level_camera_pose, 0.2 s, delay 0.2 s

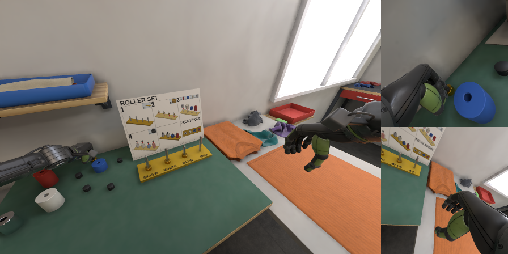R 300 265 267, 0 100 -1, -8 1 100, 49, tips 14 15 124, 21 79 125, 4 79 125, -13 80 122, -28 81 110. L -485 474 475, -13 96 26, 18 28 -94, 0, tips 21 -45 80, 17 -48 125, 6 -44 74, -10 -40 66, -22 -39 60. Base. Head 0 32. Camera 496, 0 52 85, 100 0 0
R575566317500600499492501600049t500500500i500500500m500500500r500500500l500500500 L379619369487596526518528406000t500500500i500500500m500500500r500500500l500500500 B500500500 E500500

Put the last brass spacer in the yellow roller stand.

R575566317500600499492501600050 L378619365489597523519524405000t500500501i501503499l500500501 E501500
